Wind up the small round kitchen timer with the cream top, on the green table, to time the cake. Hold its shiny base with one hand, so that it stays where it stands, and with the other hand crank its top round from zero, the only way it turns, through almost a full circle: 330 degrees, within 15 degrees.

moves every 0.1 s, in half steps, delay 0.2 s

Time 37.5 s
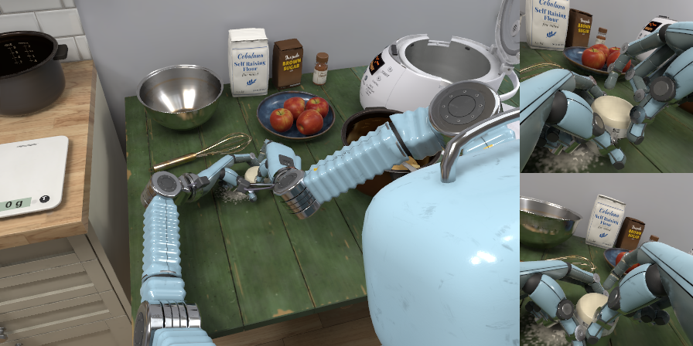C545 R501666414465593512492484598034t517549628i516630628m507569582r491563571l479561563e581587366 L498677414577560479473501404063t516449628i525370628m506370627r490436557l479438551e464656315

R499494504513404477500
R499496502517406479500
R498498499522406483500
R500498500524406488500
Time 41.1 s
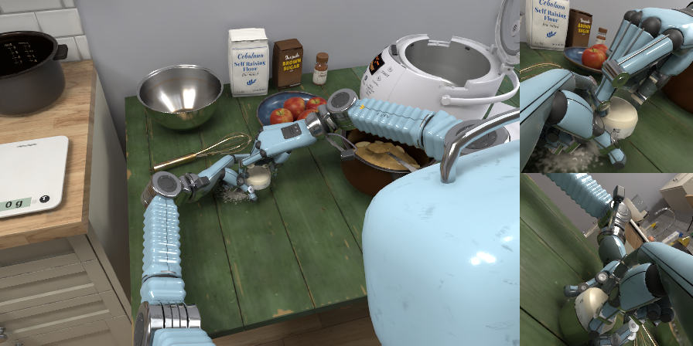C545 R501667415481598511405484474024t517555628i517622627m507569577r491563565l479561557e588609368 L498677414577560479473501404063t516449628i525370628m506370627r490436557l479438551e464656315

R499502502478572500500
R500500500477580504500m501499497
R503500499477582508500
R503502499480582512500
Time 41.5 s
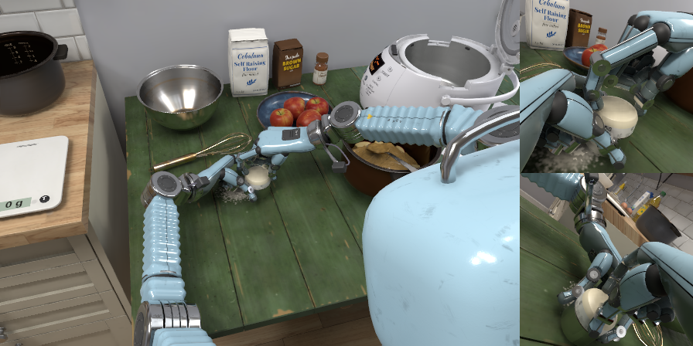C545 R500667415485599506402484515023t517555628i516621627m506569576r491563565l479561557e598600367 L498677414577560479473501404063t516449628i525370628m506370627r490436557l479438551e464656315

R504502500482580514500
R505502498483580517500
R506504496486582518500t499503500i500495500
R505506493488582519500t499504500i500494500m501499496r500500498l501500499e439510502
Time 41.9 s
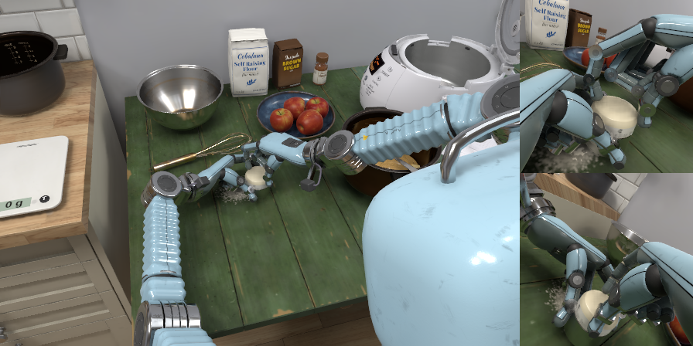C545 R500666415476597501437483576023t517555628i516621627m507569576r491563565l479561557e592585365 L498677414577560479473501404063t516449628i525370628m506370627r490436557l479438551e464656315

R502508490492580520500t499503500i500497501e425518501
R500508489496580520500r500501499e415534499
R500510489498578521500m500499497e414542494
R499510491500564517500i500497500e422542491
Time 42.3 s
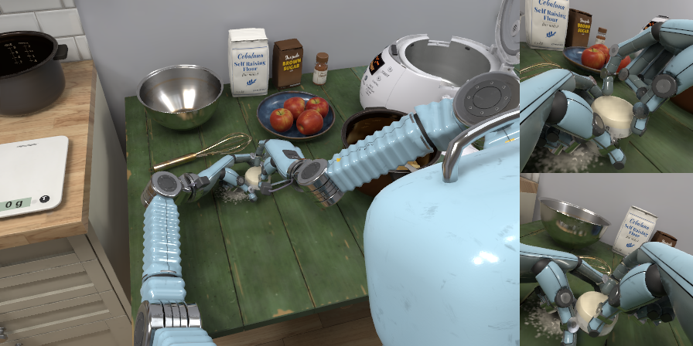C545 R501666414463592514496484599021t517556628i516619627m507569576r491563564l479561556e578588365 L498677414577560479473501404063t516449628i525370628m506370627r490436557l479438551e464656315

R497510490500546511500r499500500e443534491
R498510493500524506500e468520494
R500510496499508502500
hold
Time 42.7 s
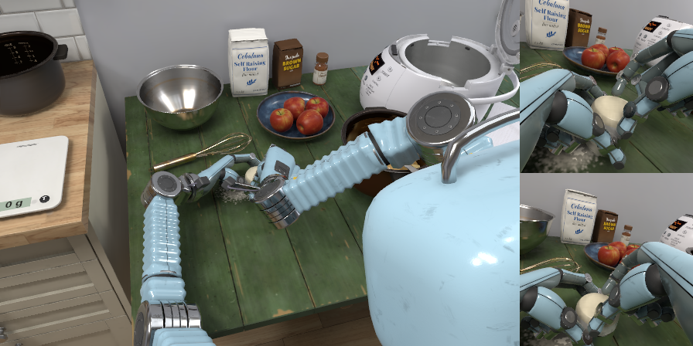C545 R501666414462587530537485592021t517556628i517619627m506569576r491563564l479562556e567594364 L498677414577560479473501404063t516449628i525370628m506370627r490436557l479438551e464656315

hold
Ri500497500l501500501
Rt499500499i500499500m501499499r500500502l501500502
Rt499497500i500504501m501500502r500499504l501499504
Rt499495500i500507501m501500503r500498505l501499505
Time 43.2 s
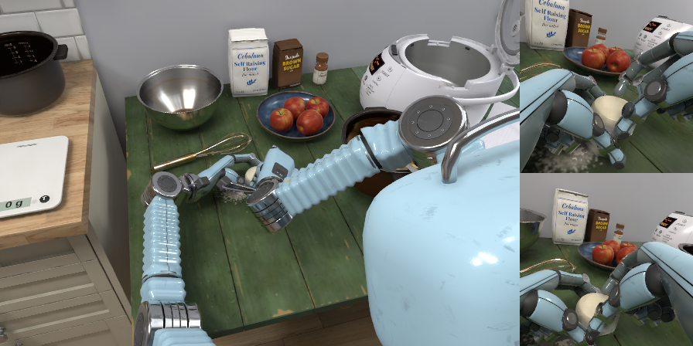C545 R501666413462587532540484590021t517557628i517620627m506569576r490563564l479562556e566595364 L498677414577560479473501404063t516449628i525370628m506370627r490436557l479438551e464656315

Rt498495500i499507500m500501503r500499504l501499504
Rt498497500i499505500m500501503r500500503l501500502
R500498500498498499500t498496500i499505500m500500502r500501502l501501502
R500492504498482495500t499497500i500503500m500500502r500501501
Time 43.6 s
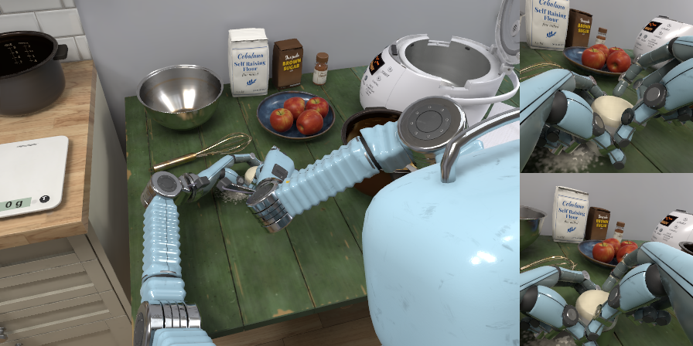C545 R501667413462587531540485590030t517552628i516627627m507569578r491562570l479560562e565595364 L498677414577560479473501404063t516449628i525370628m506370627r490436557l479438551e464656315

R500486506498460489500i500501500m500500502
R501488509496436481500e572458509
R501492509499416476500e590452505
R500494506504406474500e590460501
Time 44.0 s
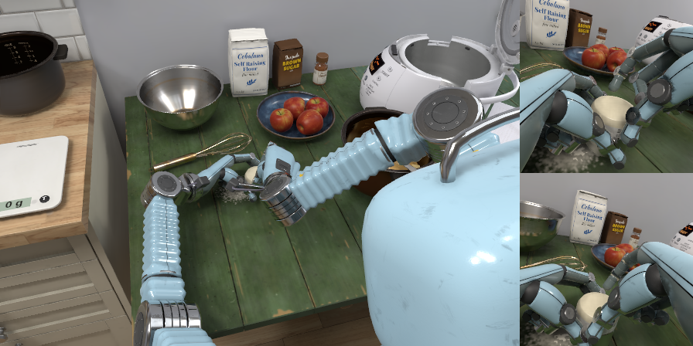C545 R500666414462590522519485597035t517549628i516630628m506569581r491563571l480561563e571592365 L498677414577560479473501404063t516449628i525370628m506370627r490436557l479438551e464656315

R499498504508406475500
R499504502508422480500t499502500i500497500m501499499r499500499l501500498
R502508501508442486500t499501500i500498500m501500500r499500500l501500500
R502506501505468493500t499502500i500498500m500499499r500500499l500500499
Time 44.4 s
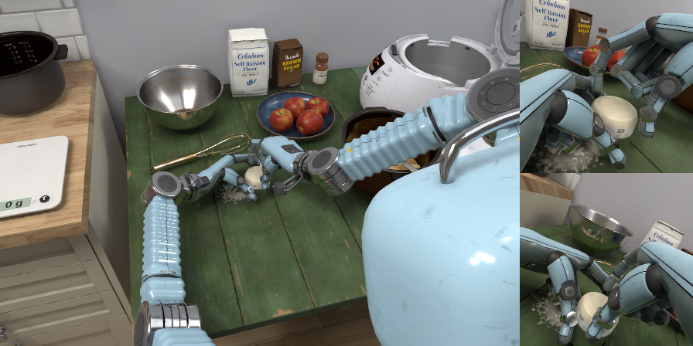C545 R500666415473596503452484586035t517548628i516630628m506569581r491563571l480561563e589584365 L498677414577560479473501404063t516449628i525370628m506370627r490436557l479438551e464656315

Rt499500500i501500500m500500501r500500501l500500501
Lt499490500
R500500500500500500500
Rt500504500i500496500l501500500
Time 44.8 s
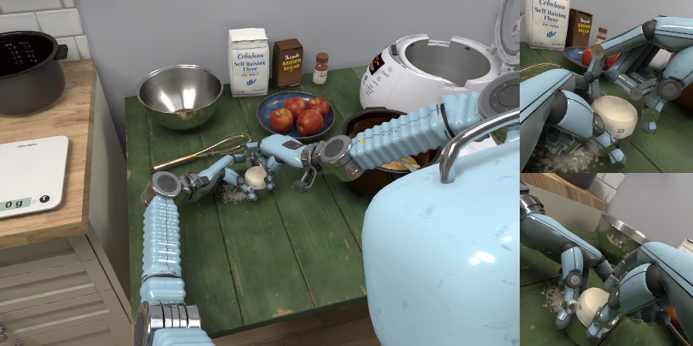C545 R501667414478598501435485574033t517550628i516628628m507569581r491563571l479561563e594585365 L498677414577560479473501404063t516449628i525370628m506370627r490436557l479438551e464656315

Rt500501500i499500500
R499500502500502500500t500501500i500497500m500499498r500500498l501500498
R501500503499514504500t499500500i500498500m500499496r500500496l501500496e487494499
R502500501495530507500t499501500m500499496
R501502496493548512500t499502500i500498500m501499496r500500496l501500497
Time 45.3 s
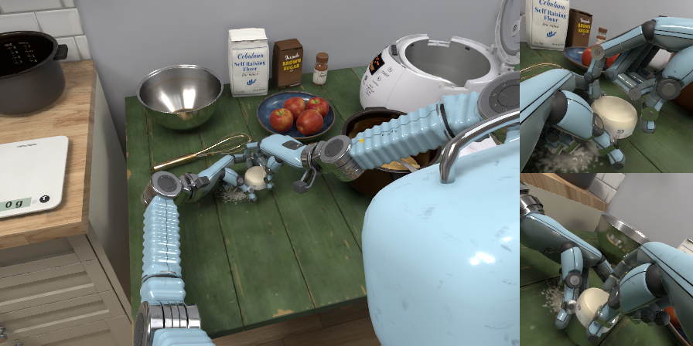C545 R501667415478598501435485574031t517551628i516627628m507569581r491563571l479561563e593585365 L498677414577560479473501404062t515449628i525370628m506370627r490436557l479438551e464656315

R500504494492564516500m501499496l501500497
R502504494493572519500i500498500r499501497e445516502
R501504492495572519500t499502500m500499496
R499504491498572521500e428532498
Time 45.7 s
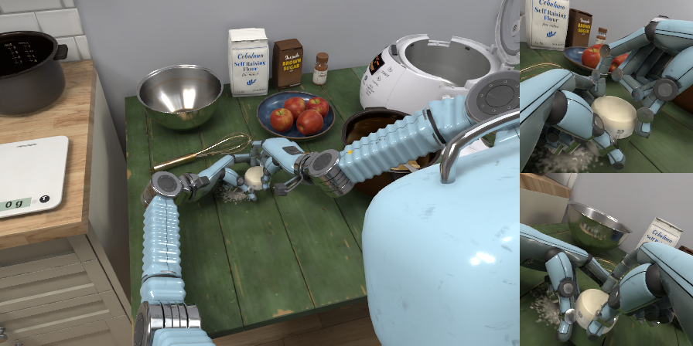C545 R501667415468595506473484595028t517552628i517624628m507569579r491562566l479561558e584587366 L498677414577560479473501404062t515449628i525370628m506370627r490436557l479438551e464656315

R499506491501572520500i500498500m500499496e421536493
R499506491502560516500t499502500m501499496e431534490
R498504493505544510500t499503500i500497500r500501499
R500504496502524505500i500496500m501499496l501500499
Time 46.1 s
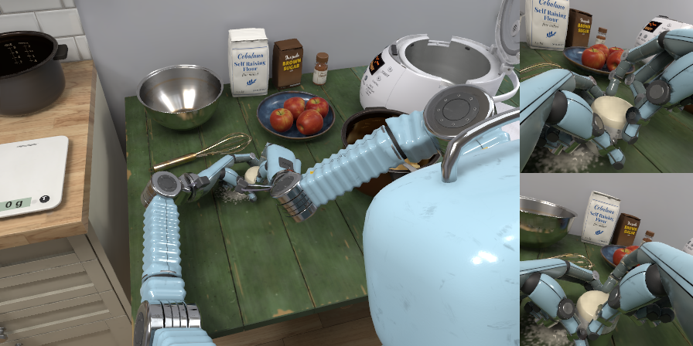C545 R501667414462590522522485596026t517553628i517623628m506569578r490563565l479561557e573592365 L498677414577560479473501404062t515449628i525370628m506370627r490436557l479438551e464656315

Rr500501498
hold
Rt499503499m500499496
Rt499502500i500497500m500499497 Lt501492500i499508500m500509500
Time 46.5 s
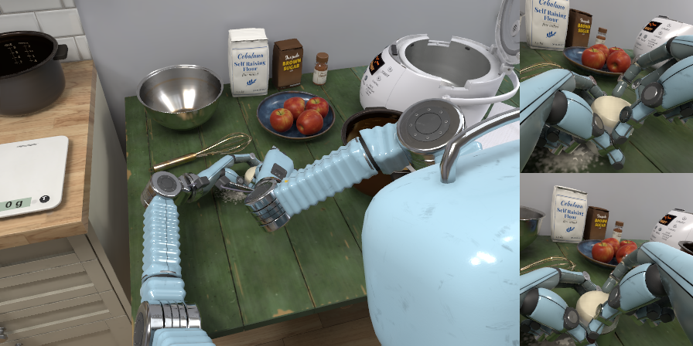C545 R501667414462587532542485590025t517554628i517622627m507569577r491563564l479561556e565596364 L498677414577560479473501404062t515449628i525370628m506370627r490436557l479438551e464656315

Rt500501500i500499500m500499499l501500500 Lt501497500i500503500m500503500
Rt500499500i500501500m500499500r500500501l500500501 Lt500501500i500499500m500499500l500500501
Rt500497500i500503500l500500501 Lt500503500i500497500m500497500l500500501
Rt500496500i500504500l501500500 Lm500498500l501500500
Rr500500499l500500499 Ll500500499
Rt499500500 Li500501500
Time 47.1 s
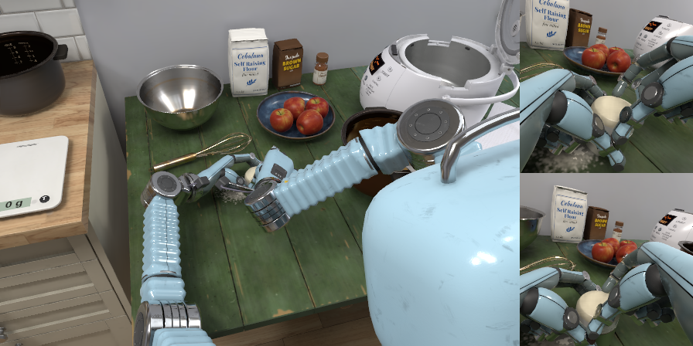C545 R501668414463587532542485590028t518552628i517624627m506569577r491563564l479561557e565596364 L498677414577560479473501404068t515452628i526368628m506367628r490436557l478438551e464656315

Lt500499500m500501500
R500498500500498500500t499500500i500501500 Ll501500500
R499492502500484496500 L500500500
R501484503497464490500 L497502501
R504486506496442483500t499499500i500502500m501500501r500500503l501500502e572452509 Lr501500500l499500500
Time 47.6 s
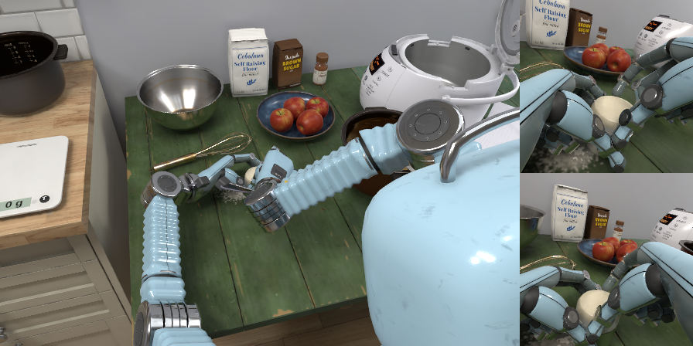C545 R500668414462587531541486590030t517551628i517627627m506569577r491563563l478561556e566596364 L498677414577560479473500404068t515452628i526368628m506367628r490436557l478438551e464656315

R503494508498422478500t499498500m501500502l501499504e588452506 Lt501501500i500504500m500505500r500501513l501502511
R500496506501414475500m501501503r499500503l501499504 Lr500501515l502502512
R499498504505414476500r499500503l501499504e576468497 Lt501499500i500500499m501500500
R499502504507428481500m500500502l501500502 L500500500t500493500i500501500m500501500r499500501l501499501
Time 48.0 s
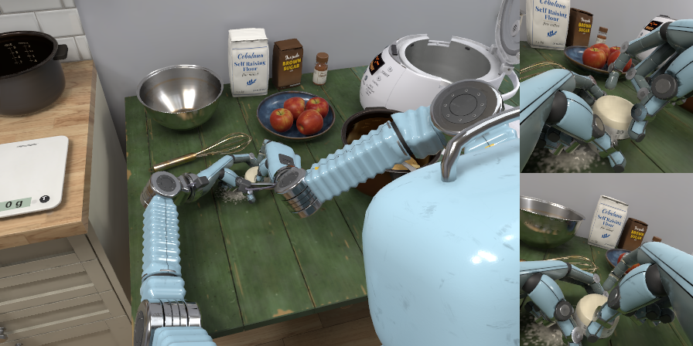C545 R501666414466593512491484598033t517549628i517629627m507569579r491563566l479561559e584586366 L498678415577560479473501404067t516453628i526369628m506370628r491437565l478440557e464656316

R501508503505448487500r500500503l501500502 Lt500488500i499505500m500505499r500500496l501500496
R502506501503470493500r500500503 Lt500487500i499508500m500508499
Lr500500496l501500496
Lt500488500i500511500m500510499r499500496l501500497
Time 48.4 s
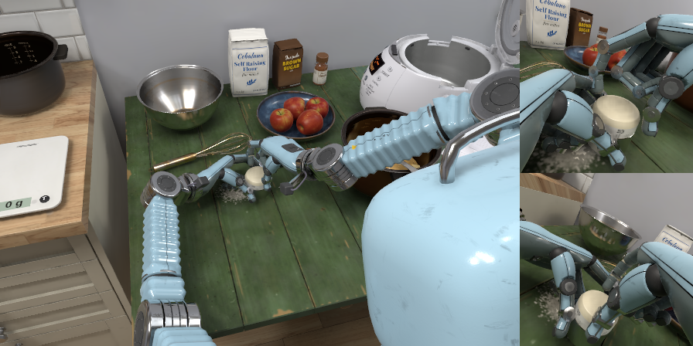C545 R501667415475597502447485583034t517549628i517629627m507569580r490563569l479560562e591585365 L498678415577560479473501404064t516450628i526369627m507369627r490437569l479439561e464656316

Lr499500496l501500497
Lr500500496l501500497
R500500500 Lr500500496l500500497
hold
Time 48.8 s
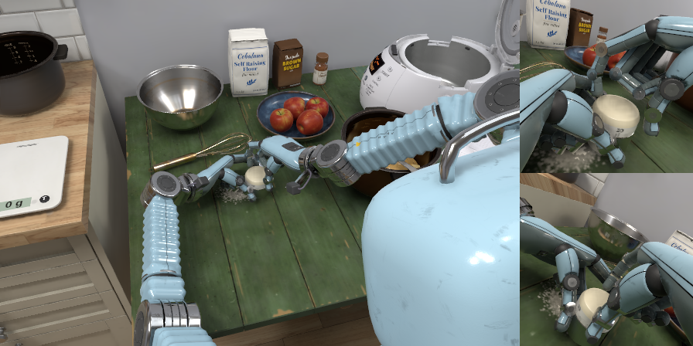C545 R501667415476597501443485580034t517549628i517629627m507569581r491563571l479560563e592585365 L498678415577560479473501404062t515448628i526369627m507370627r490437564l479439556e464656316

L501500498t501490500r499499497l500499497
hold
hold
R500500500t499502499i500498500 Lm499511499r500498498l500499499
R500502500t499501500i500497501m500500499r500500499l501501499
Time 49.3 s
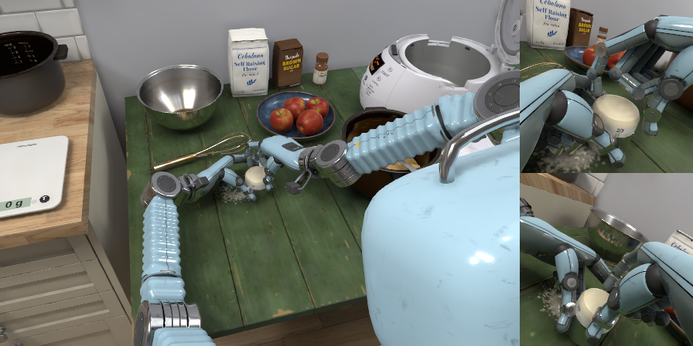C545 R501667415476597501443485581034t517549628i517629627m507569581r491563571l479560563e592585365 L498678415577560479473501404061t516447628i526369627m507370627r490437559l478438551e464656315

Rt499503500i500495500m500500501r500501500l501501500
Rt499510499i499500500
Rt499502500i500498500m501500500r500500499l500500499
Rm501499496r500500497l500500497
Rt499498500i500495500r500500496
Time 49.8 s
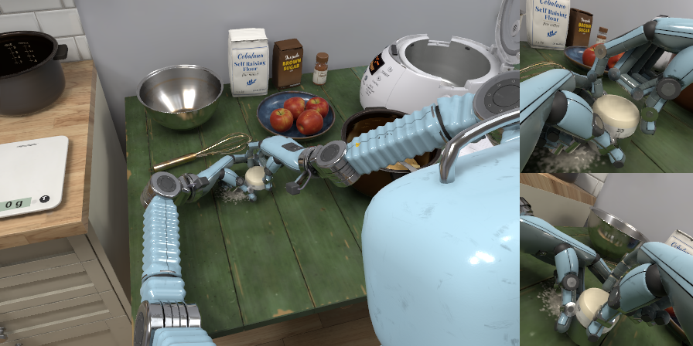C545 R501667415476597501443485581029t517553628i516626627m507569581r491563571l480561562e592585366 L498678415577560479473501404061t516447628i526369627m507370627r491435557l478437551e464656315

R500500500500502500500t499500500i500496500m500499496r500500496l501500497
R501500498499514504500t499503500i500495500m500499496r499500497l501500497
R501500496495528507500i500495500r499500497
R501502496493544512500t499503500m501499496e471506502
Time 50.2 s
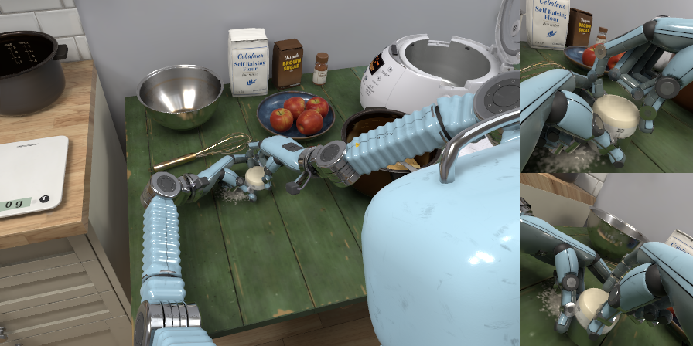C545 R501667415476597501443485581028t517553628i516625627m507569580r491563567l479561559e592585366 L498678415577560479473501404061t516447628i526369627m507370627r491435557l478437551e464656315

R501504496493558517500i500495500l501500499 L500500500
R502504494495564517500t499503500e445522502
R501504492497564518500i500496500m500499496
R499506491500566517500e431532497
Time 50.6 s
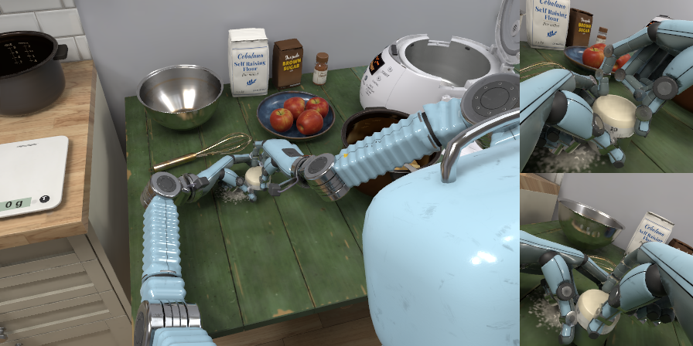C545 R501667415468594506473484595025t517554628i516623627m507568579r490563565l479561557e587587366 L498678415577560479473501404061t516447628i526369627m507370627r491435557l478437551e464656315

R498506493500564517500t499503500i500496500e426534492
R498506493501552513500m501499496
R500506496503536510500
R499504497500520504500
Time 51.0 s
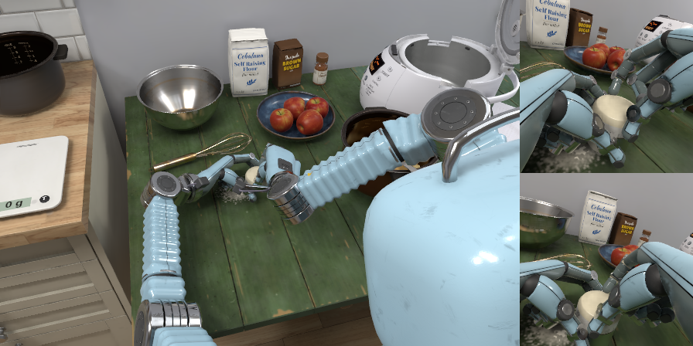C545 R500667414462589523524485596024t517555628i516623627m506568578r490563565l479561557e572594365 L498678415577560479473501404061t516447628i526370627m507370627r491435557l478437551e464656315

R499504497
hold
hold
R500494500t499502500m500499497 Lt500493500i499508501m500508500
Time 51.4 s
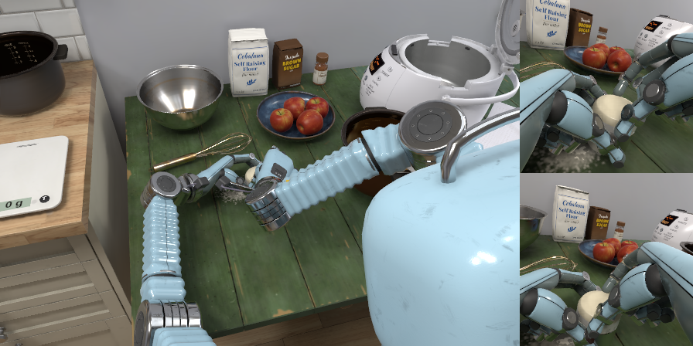C545 R500667414463587531541485590024t517555628i516623627m507568578r490563565l479561557e566597364 L498678415577560479473501404061t516447628i526370627m507370627r491435557l478437551e464656315

R500486500497500501500t500501500i500499500m500500499l501500500 Lt500497500i500503500m500503500
R502478501493506508500t500499500i500502500m500499500l500501500 Lt500501500i500499500m500499500
R503474503486512514500t500496500i500506500m501500500r500500501l500500501e514480501 L500500500t500503500i500497500m500497500
R508470507479520522500t499484499i500517500m500500501r500500503l500500502e518480503 L490496503t500504500i500495500m500495500
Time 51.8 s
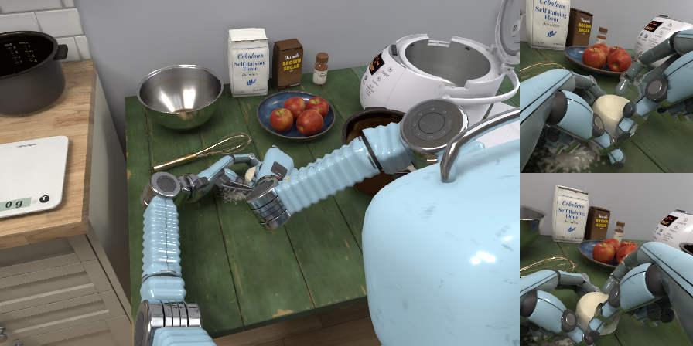C545 R501666414462588531541486590022t517556628i516621627m506568578r490563565l479561557e567596364 L498678415577560479473501404062t516448629i526369628m507370627r491435557l478437551e464656315

R510466513472528528500t499484499i500516500m500501502r500499504l501499504e526484504 L478492507t500517499i500486500m500486500r500501506l501502504
R513470516469530531500t498487499i500511500r500500503l501499504e530490505 L467486508t501516498i500489500m500489500r500501505l501501504
R516476519468530533500r500500503l501500503e530494505 L460478510t501510498i499495499m500494499r500501509l501501507
R518482524468530533500m500500501r500501503 L460476510i499500500l501500504
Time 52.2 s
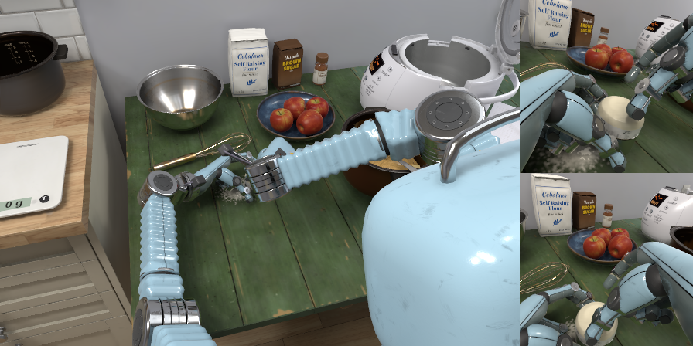C545 R501660415453585523555508583043t517543628i516637627m506568580r490562567l479561559e571593365 L495677415577560479473500404077t516456628i526362628m507362628r491436559l478438552e463654317

R519486529469528531500l501500501 L465470508r499499505
R524496533467528530500l501500501 L470468505r500500503l501500502
R527500536469530531500 L474468505r500500503l501500502
R528508539469530531500 L480470503l501500502
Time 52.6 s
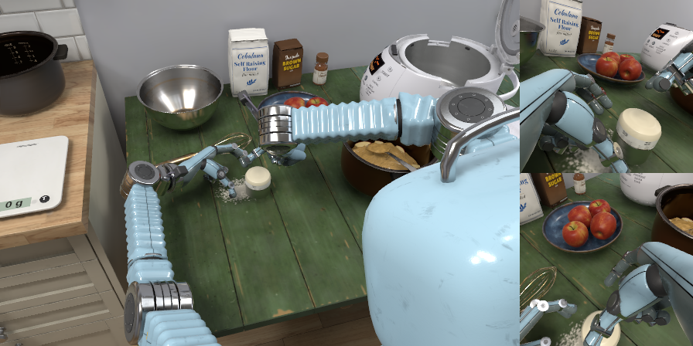C545 R505655421436575515566545560051t516537627i516640627m507569581r491563571l479561562e579594366 L486671417577560479473500404093t516465627i525356628m507356627r490437568l479439558e460646321

R528512543469528531500 L487476499r500500502l501500502
R531520548469528531500 L496488499
R532524551471528530500 Ll501500502
R526522542477524525500 L500500500
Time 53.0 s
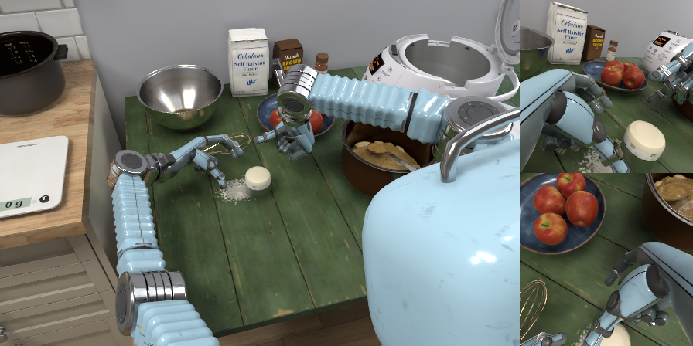C545 R509656429424563514564570533051t516537627i516640627m507569581r491563571l479561563e581598367 L482666418577560479473500404093t516465627i525356628m507356627r491437571l479439561e458643322

R520516531485518518500
R511510517493510508500
hold
hold
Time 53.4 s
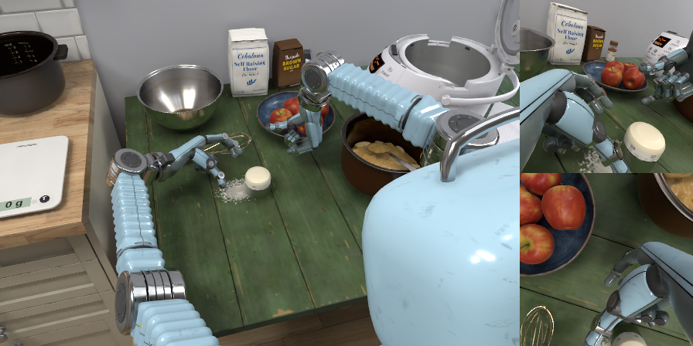C545 R515661439415550518552585507051t516537627i516640627m507569581r491563571l479561563e577605367 L482665418577560479473500404093t516465627i525356628m507356627r491437572l480439563e458643322

hold
hold
hold
hold
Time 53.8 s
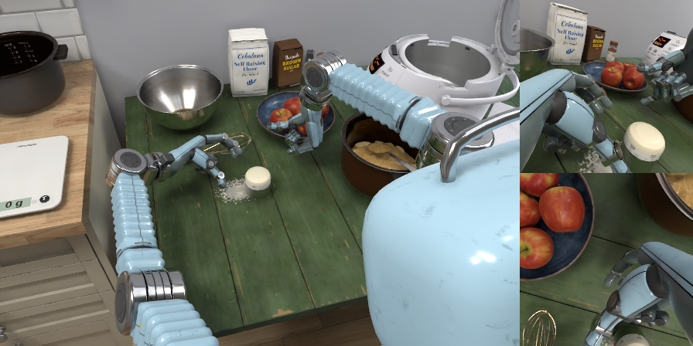C545 R515661439415550518552585506051t516537627i516640627m507569581r491563571l479561563e577605367 L482665418577560479473500404093t516465627i525356628m507356627r491437572l480439563e458643322

hold
hold
hold
hold
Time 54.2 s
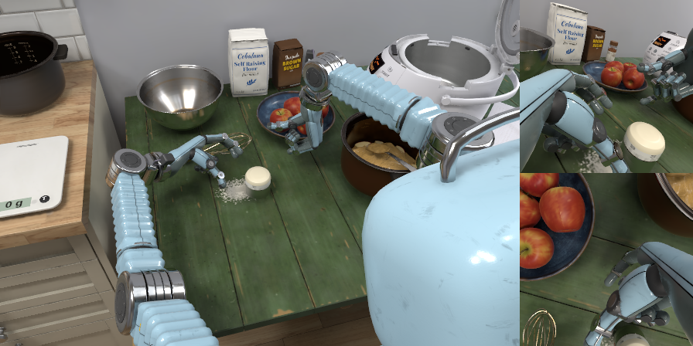C545 R515661439416550518552585506051t516537627i516640627m507569581r491563571l479561563e577605367 L482665418577560479473500404093t516465627i525356628m507356627r491437572l480439563e458643322

hold
hold
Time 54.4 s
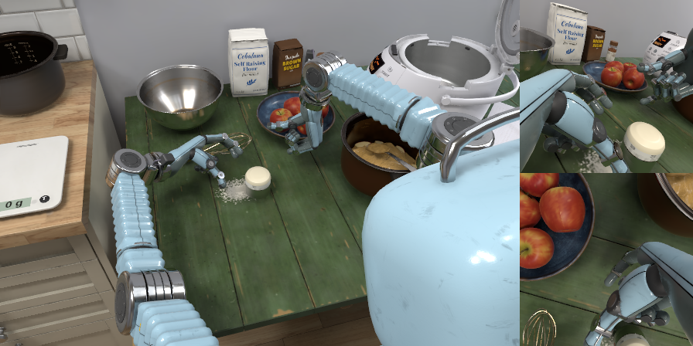C545 R515661439416550518552585507051t516537627i516640627m507569581r491563571l479561563e577605367 L482665418577560479473500404093t516465627i525356628m507356627r491437572l480439563e458643322

hold
hold
hold
hold
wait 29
done
